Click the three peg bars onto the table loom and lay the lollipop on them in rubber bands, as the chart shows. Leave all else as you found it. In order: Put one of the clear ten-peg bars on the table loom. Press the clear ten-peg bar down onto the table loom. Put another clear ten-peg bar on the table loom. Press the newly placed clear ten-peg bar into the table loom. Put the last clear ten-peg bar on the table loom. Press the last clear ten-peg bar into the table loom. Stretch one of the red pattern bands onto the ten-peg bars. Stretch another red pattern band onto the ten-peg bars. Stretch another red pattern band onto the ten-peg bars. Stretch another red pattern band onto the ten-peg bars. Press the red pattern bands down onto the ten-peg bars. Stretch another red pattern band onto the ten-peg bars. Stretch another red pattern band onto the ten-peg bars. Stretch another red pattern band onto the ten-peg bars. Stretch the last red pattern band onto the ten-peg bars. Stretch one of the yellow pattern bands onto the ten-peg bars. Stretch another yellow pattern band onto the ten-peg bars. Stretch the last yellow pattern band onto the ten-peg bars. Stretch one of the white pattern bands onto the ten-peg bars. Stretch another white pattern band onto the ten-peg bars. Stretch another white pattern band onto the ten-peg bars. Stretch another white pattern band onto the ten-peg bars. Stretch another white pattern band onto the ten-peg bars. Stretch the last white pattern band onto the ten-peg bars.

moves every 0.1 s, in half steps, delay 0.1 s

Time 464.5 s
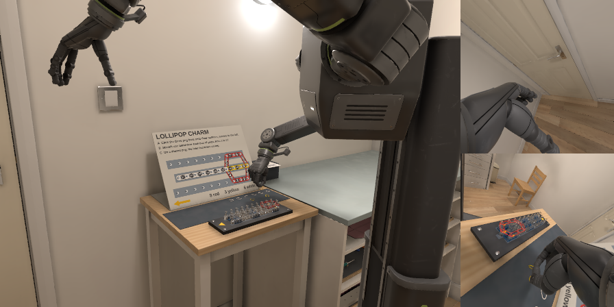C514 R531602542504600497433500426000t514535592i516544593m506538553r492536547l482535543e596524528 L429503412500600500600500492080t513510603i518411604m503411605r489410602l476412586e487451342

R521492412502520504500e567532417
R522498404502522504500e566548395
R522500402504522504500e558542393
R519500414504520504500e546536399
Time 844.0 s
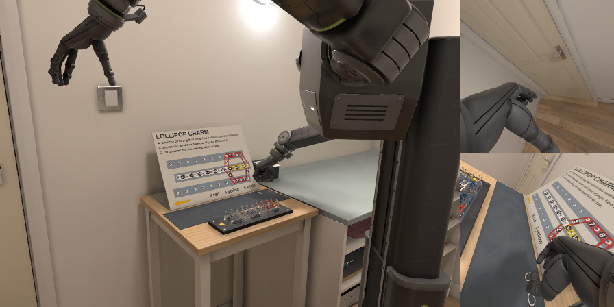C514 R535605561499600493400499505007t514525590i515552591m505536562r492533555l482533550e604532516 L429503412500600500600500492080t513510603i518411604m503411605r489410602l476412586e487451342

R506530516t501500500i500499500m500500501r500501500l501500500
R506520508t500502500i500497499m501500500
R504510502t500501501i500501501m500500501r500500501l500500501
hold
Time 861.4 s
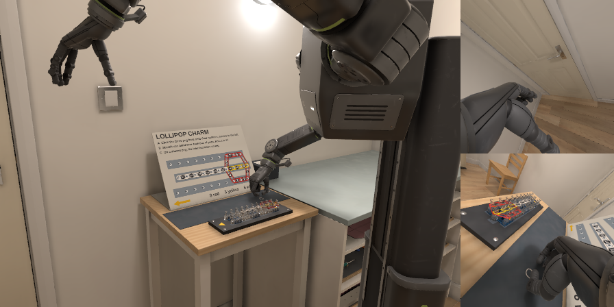C514 R531613548504600495418500442006t514526590i515552591m506537562r492534555l482533550e594531525 L429503412500600500600500492080t513510603i518411604m503411605r489410602l476412586e487451342

R508482512500470500500
R510488514500464500500
R510494512500464500500
R508498510500468500500
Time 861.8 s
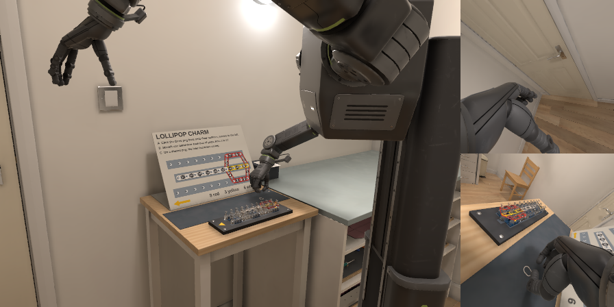C514 R532611550505600495429500430006t514526590i515552591m506537562r492534555l482533550e592529528 L429503412500600500600500492080t513510603i518411604m503411605r489410602l476412586e487451342

R506498506500478500500
R506498504500486500500
R504498500500492500500
hold
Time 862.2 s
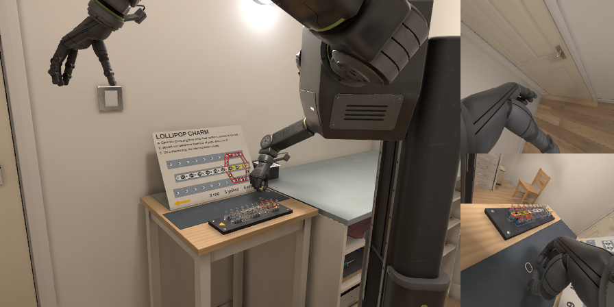C514 R533611551505600496439500421006t514526590i515552591m506537562r492534555l482533550e588529530 L429503412500600500600500492080t513510603i518411604m503411605r489410602l476412586e487451342

hold
hold
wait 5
R502498498500506500500t500502500i500498500
R504500498500512500500t500502499i500498499m500500499r500500499
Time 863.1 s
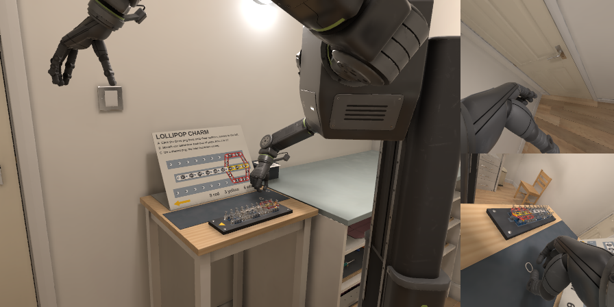C514 R533611551505600496439500420006t514526590i515552591m506537562r492534555l482533550e588529530 L429503412500600500600500492080t513510603i518411604m503411605r489410602l476412586e487451342

R504502496500522500500t500501500i500498500m499500500r499500500
R506504492500532500500
R506506492500538500500t500502499i500497499m500500499r500500499l500500499e528500484
R506506492500540500500t500500501i500500501m500500501r501500500l500500501
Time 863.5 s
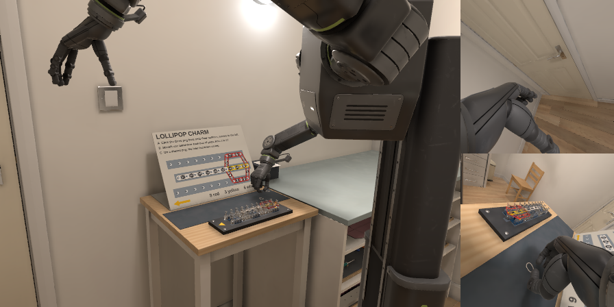C514 R533611551505600495429500429003t514528590i515551591m505536562r491533555l482533550e590529529 L429503412500600500600500492080t513510603i518411604m503411605r489410602l476412586e487451342

R504508494500534500500t500502499i500498499m500500499l500500499
R504510494500528500500t500500501i500499501m500500501r500500501l500500501
R502516496t500501500i500499500
R502522496t501503499i501497499m500500498r499501498l500500499
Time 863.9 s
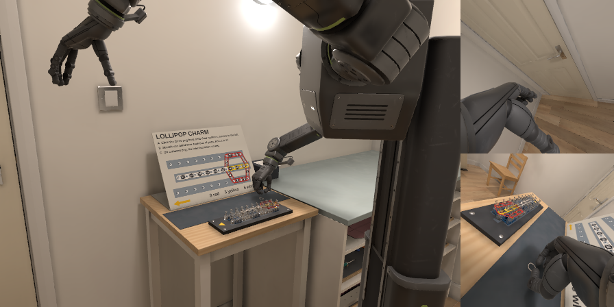C514 R534613550504600494417500444001t515529590i515549591m505536562r492533555l482533550e594529526 L429503412500600500600500492080t513510603i518411604m503411605r489410602l476412586e487451342

R502524498t500501500i500499500m500501500r500501500l501500500
R502522498t500503499i500497499m500500499r500500499l500500499
R502514498t500500501i500501501m500500502r500500501l500500501
Ri500501501m500500501
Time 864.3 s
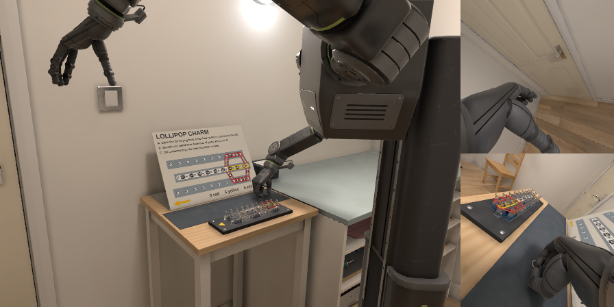C514 R534617550504600494416500446000t515531590i515548591m505537561r492534555l482533550e593532525 L429503412500600500600500492080t513510603i518411604m503411605r489410602l476412586e487451342

Rt500499501r500500501
hold
hold
Rt500505500i500495500
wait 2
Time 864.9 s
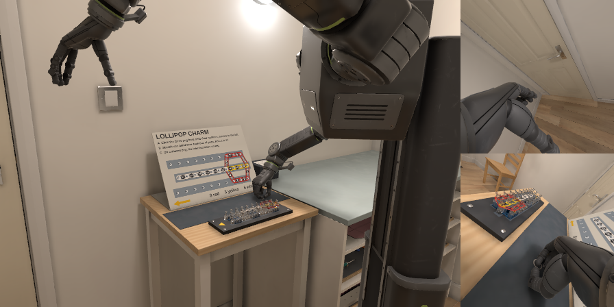C514 R534618550504600494416500446000t515531591i516548592m505537562r492534556l482533550e593532524 L429503412500600500600500492080t513510603i518411604m503411605r489410602l476412586e487451342

Rt500504500i501495499
Rt500504500
Ri501495498
R502500498500502500500t500505499i500499499
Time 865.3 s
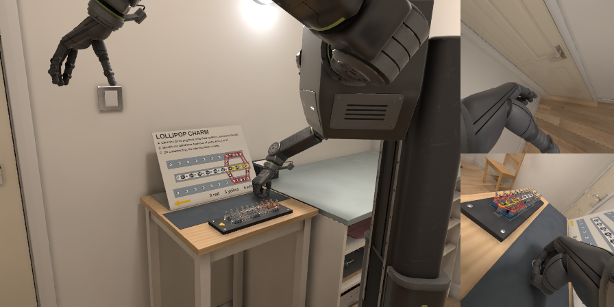C514 R534618550504600494416500445000t515535591i516544593m505537562r492534556l482533550e593532524 L429503412500600500600500492080t513510603i518411604m503411605r489410602l476412586e487451342

Rt500502498i500497498
Rt501505497i501495497m500500499r500500498l501500498
Ri501494496m500500497
R500498498t501505497r500500497
R500494498m500500497l500500498
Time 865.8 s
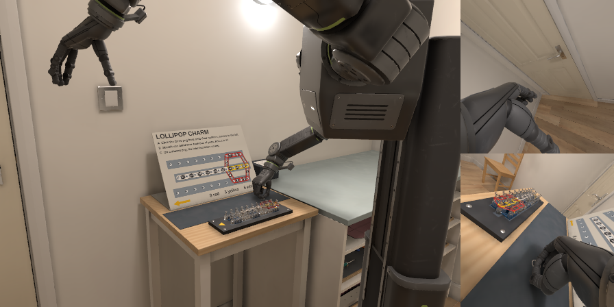C514 R534618550504600494416500446000t515535591i516544592m505537561r492534554l482533549e593532524 L429503412500600500600500492080t513510603i518411604m503411605r489410602l476412586e487451342

R500490498m500500497r500500498
R498486496r500500498l500500498
R496484494m500500497r500500498l501500498
R494486492r500500498
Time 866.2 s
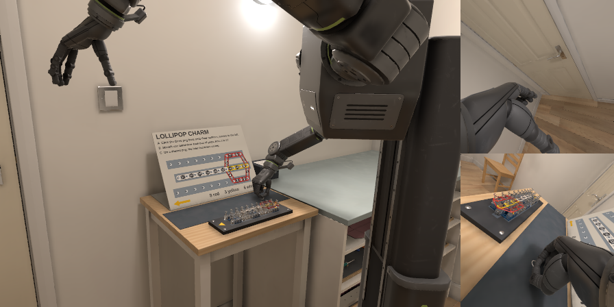C514 R534617550504600494416500446000t514535591i516544592m505537557r492534552l482533547e593532525 L429503412500600500600500492080t513510603i518411604m503411605r489410602l476412586e487451342

R490488492m500500498r500500498l500501498
R490492492m500501498r500501498
R492496492
R494500492l500501499
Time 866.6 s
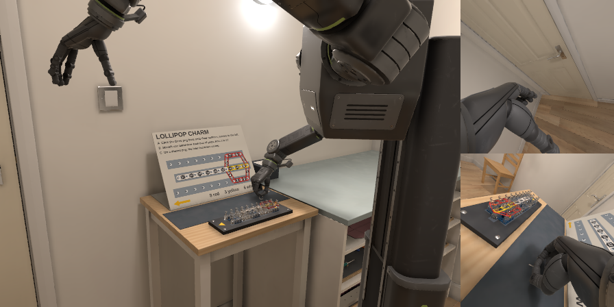C514 R532615549504600494416500446000t514535591i516544592m506537555r492534549l482534545e594531525 L429503412500600500600500492080t513510603i518411604m503411605r489410602l476412586e487451342

R498504494r500501499
R500504496
hold
hold
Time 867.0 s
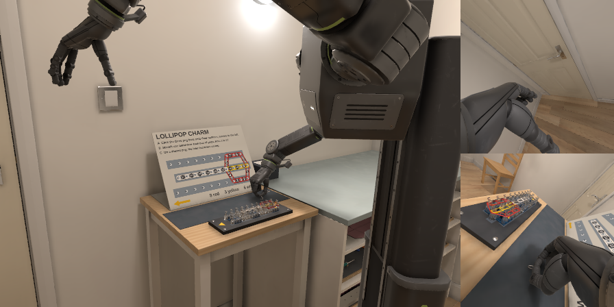C514 R531615548504600494416500446000t514535591i516544592m506538554r492535548l482535544e594531525 L429503412500600500600500492080t513510603i518411604m503411605r489410602l476412586e487451342

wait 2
Rt501504497i501495497m500499501r499500501l500500501
Rt500501498i500499498m500498503l501499503
Rt500497499i500503499m500499506r500499505l500499503
Rt500497500i500504500m500500504r500499504l500499505
Rt500496500m500500503
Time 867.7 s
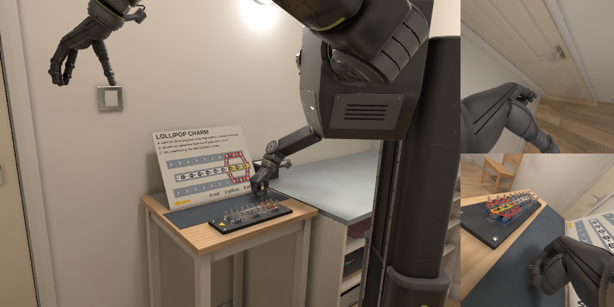C514 R531615548504600494416500446000t515535590i516544591m506536557r491535550l482534546e593531525 L429503412500600500600500492080t513510603i518411604m503411605r489410602l476412586e487451342

Rt500498500m500500502r500500502l501499502
Rt500499500m500500503r500500502l500500501
hold
Rr500500502l500500501
hold
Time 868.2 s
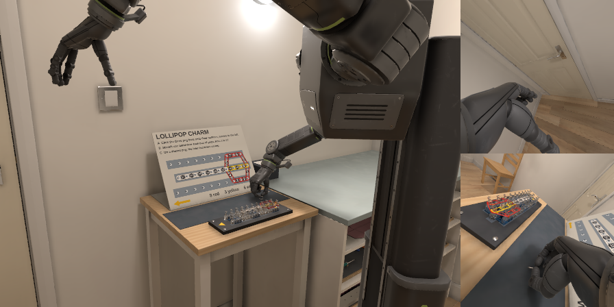C514 R531615548504600494416500446000t514531590i516548592m506537562r492534555l482533550e593531525 L429503412500600500600500492080t513510603i518411604m503411605r489410602l476412586e487451342

hold
Rt500503500i500497500
Rt500505500i500495500
hold
Rt500504500i501495499
Rt500504500i501495498
Rt500505500
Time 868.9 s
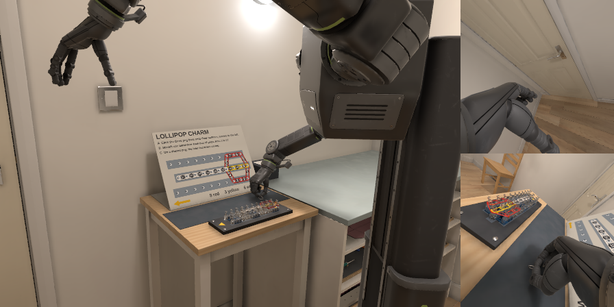C514 R531615548504600494416500446000t514535591i516544593m506537562r492534556l482533550e593531525 L429503412500600500600500492080t513510603i518411604m503411605r489410602l476412586e487451342

Rt500501499i500498498
Rt501504497i501494496m500500499r500500499l500500499
Rt501507495i502491494m500500497r500500497l501500498
R502496498
R502490498m500500497l501500498
R502484498m500500497r500500498l501500498
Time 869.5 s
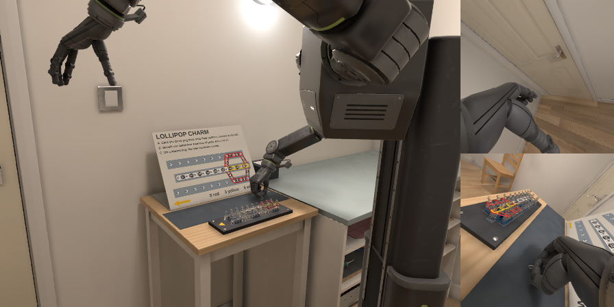C514 R531615548504600494416500446000t514535591i516544593m506537559r492534553l482533549e593531525 L429503412500600500600500492080t513510603i518411604m503411605r489410602l476412586e487451342

R502476498r500500498
R502472498m500500497r500500498l500500498
R502470498r500500498l500500498
R502474498m500500497r500500498
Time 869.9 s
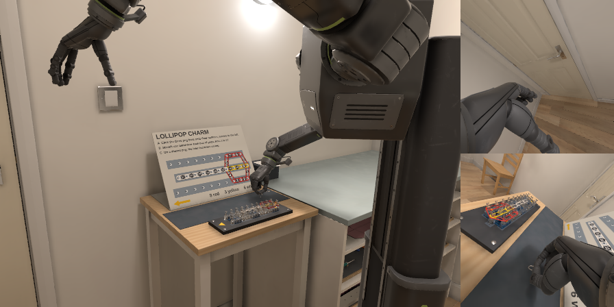C514 R531612548504600494416500446000t514535591i516544593m506537556r492534551l483533546e595529525 L429503412500600500600500492080t513510603i518411604m503411605r489410602l476412586e487451342

R502482498r500500498l500500498
Rm500500498r500501498
R500494498m500501498l500501498
hold
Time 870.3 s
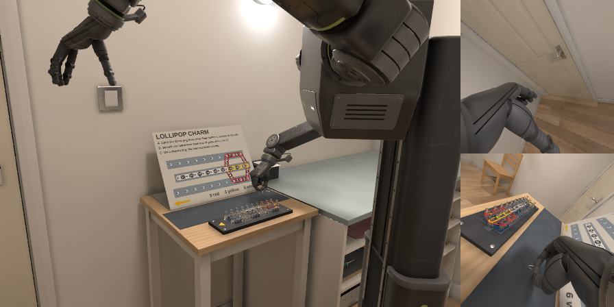C514 R531609548504600494416500446000t514535591i516544593m506537554r492534549l482533544e597528526 L429503412500600500600500492080t513510603i518411604m503411605r489410602l476412586e487451342

Rr500501499
Rl500501499
hold
Rr499501499
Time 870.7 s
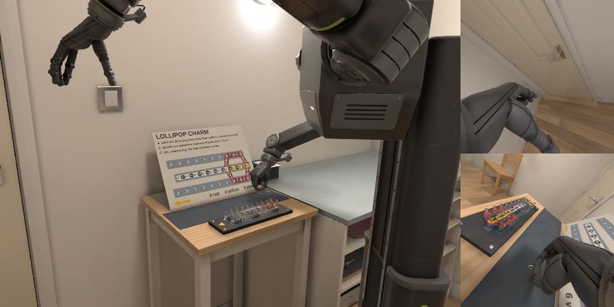C514 R531609548504600494416500446000t514535591i516544593m506538552r492535548l482534543e597528526 L429503412500600500600500492080t513510603i518411604m503411605r489410602l476412586e487451342

hold
hold
hold
hold
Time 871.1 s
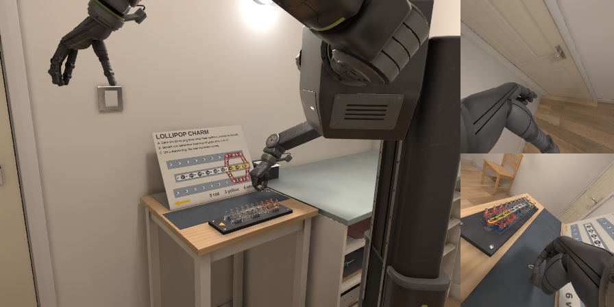C514 R531609548504600494416500446000t514535591i516544593m506538552r491536547l482535543e597528526 L429503412500600500600500492080t513510603i518411604m503411605r489410602l476412586e487451342

R500488492502500502500
R496478484e512482506
R490464470502498502500e520474504
R483458460502498502500
R479462450502498502500e522488492
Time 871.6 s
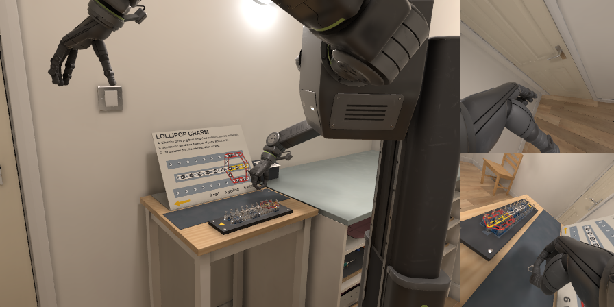C514 R530606546503600495416500446000t514535591i516544593m506538552r491536547l482535543e598525526 L429503412500600500600500492080t513510603i518411604m503411605r489410602l476412586e487451342

R473472440502498502500e518506484
R465484427502498502500e512514482
R459492411502498502500
R450498395502498502500
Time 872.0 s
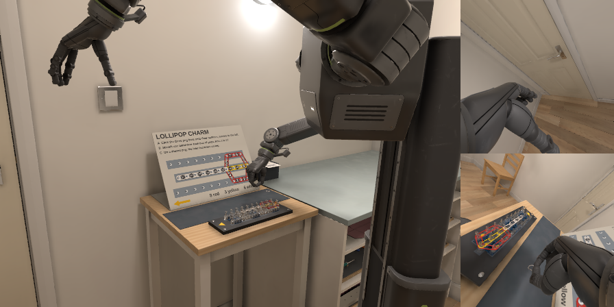C514 R526601537503600496417500445000t514535591i516544593m506538552r491536547l482535543e602525524 L429503412500600500600500492080t513510603i518411604m503411605r489410602l476412586e487451342

R446498383502498504500
R442500379502498504500
R442498377502498504500
R444498383502498504500
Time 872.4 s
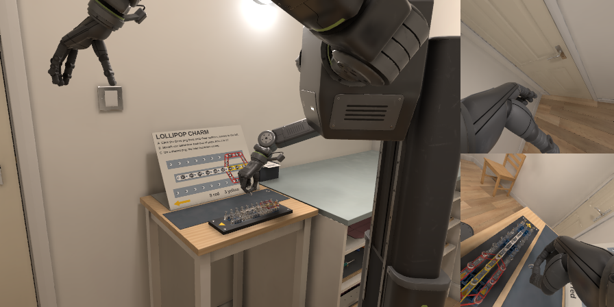C514 R517601519502600498417500444000t514535591i516544593m506538552r491536547l482535543e600527523 L429503412500600500600500492080t513510603i518411604m503411605r489410602l476412586e487451342

R450498391
R459498409502498502500
R467500425
R475506444
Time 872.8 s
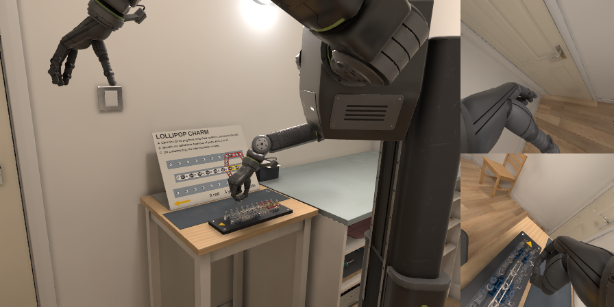C514 R509601503501600499418500443000t514535591i516544593m506538552r491536547l482535543e596534521 L429503412500600500600500492080t513510603i518411604m503411605r489410602l476412586e487451342

R483512460500500502500
R492520478
R500524490
R506522498
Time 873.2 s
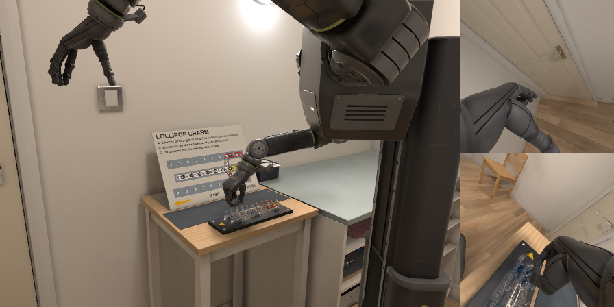C514 R504603494500600500418500443000t514535591i516544593m506538552r491536547l482535543e593539518 L429503412500600500600500492080t513510603i518411604m503411605r489410602l476412586e487451342

R510514502
R510506506
R510502504
R510502502
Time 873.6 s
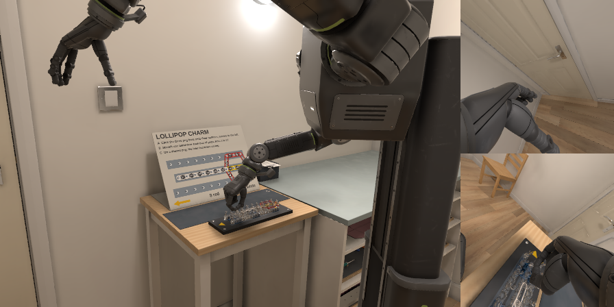C514 R505606494500600500418500443000t514535591i516544593m506538552r491536547l482535543e593540517 L429503412500600500600500492080t513510603i518411604m503411605r489410602l476412586e487451342

R512502498
R512504498
R510502498
R504502506
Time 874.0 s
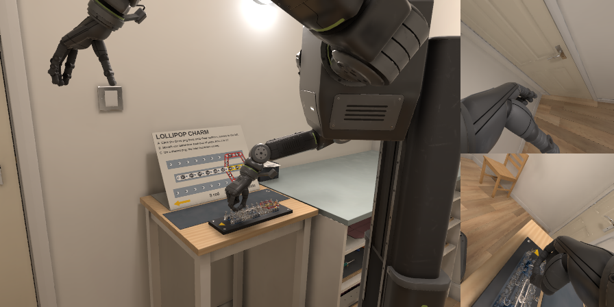C514 R507607494500600500418500443000t514535591i516544593m506538552r491536547l482535543e594539517 L429503412500600500600500492080t513510603i518411604m503411605r489410602l476412586e487451342

R498500512
R496500514
R498500512
R504500506
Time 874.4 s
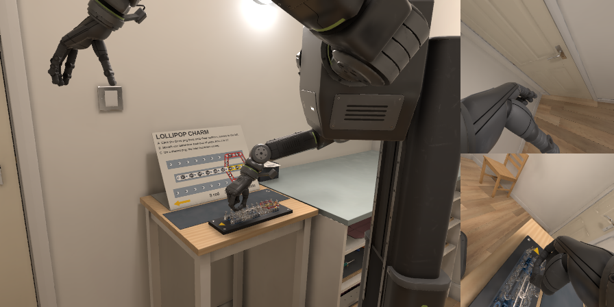C514 R507607495500600500418500443000t514535591i516544593m506538552r491536547l482535543e594538518 L429503412500600500600500492080t513510603i518411604m503411605r489410602l476412586e487451342

R512498502
R518498500
R522498502t501506496i502493495e516492496
R524500504t501506497i502494496m500500501l500500501
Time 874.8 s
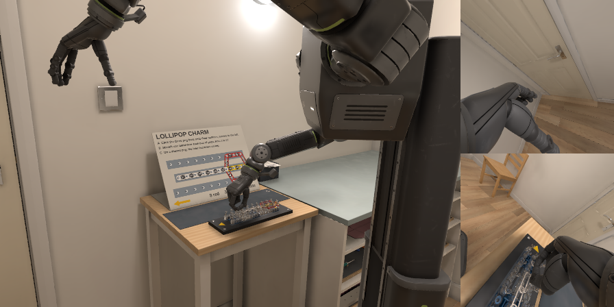C514 R507607496500600500418500443000t514535591i516544593m506538552r491536547l482535543e595537519 L429503412500600500600500492080t513510603i518411604m503411605r489410602l476412586e487451342

R526500508r500500501
R526500508i498494496
R526500506m500500501
R522502506
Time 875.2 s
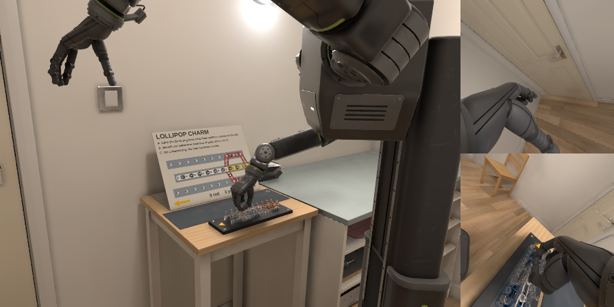C514 R512607498500600500418500443000t517535591i519544593m506538553r491536548l481535543e598535519 L429503412500600500600500492080t513510603i518411604m503411605r489410602l476412586e487451342

R516502504
R508502506i499492495
R502502508t500507496m500500499r500500499
R496500510
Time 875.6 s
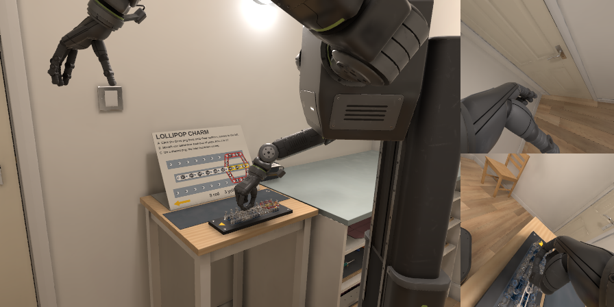C514 R514607498500600500418500443000t516536591i518544593m506538554r491536548l481535543e599533519 L429503412500600500600500492080t513510603i518411604m503411605r489410602l476412586e487451342

R494500514l500500499
R492500514500508500500
R492498514500516500500
R492496512500526500500
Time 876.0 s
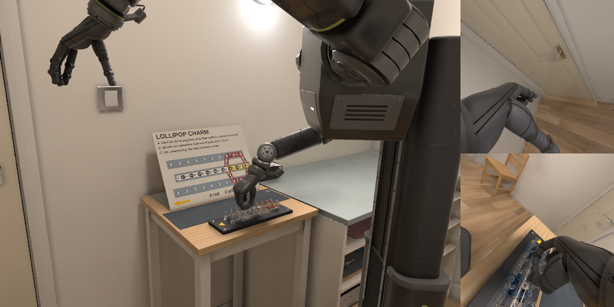C514 R513607500500600500418500443000t517535591i520544593m506538553r491536547l481535543e598533520 L429503412500600500600500492080t513510603i518411604m503411605r489410602l476412586e487451342

R496496510500530500500
R498496502502534500500t498506496i497493495
R502500496502534500500
R502500492502532502500
